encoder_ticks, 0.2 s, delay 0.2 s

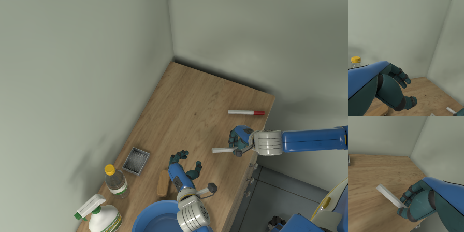R joints 9 21 -44 103 -10 -76 93, 479 -70 870, 10 30 -95, 82 -56 -9, 10, tips 15 35 124, 23 60 125, 6 61 125. L joints -5 25 -18 109 44 -29 38, 520 97 991, 24 -79 -56, -97 -20 -14, 33, tips 15 -23 124, 24 -71 126, 6 -70 125. Torso joints 787. Base. Camera 119 457 2247, 38 -30 -87, -71 -70 -7
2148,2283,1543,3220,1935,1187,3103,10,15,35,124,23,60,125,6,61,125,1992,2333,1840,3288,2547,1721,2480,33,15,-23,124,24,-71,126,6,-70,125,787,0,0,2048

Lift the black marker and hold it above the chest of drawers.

2168,2379,1543,3238,2073,1380,3010,0,16,45,121,23,56,124,6,56,123,2001,2280,1821,3257,2499,1727,2479,33,15,-23,124,24,-70,126,6,-71,125,787,0,0,2048
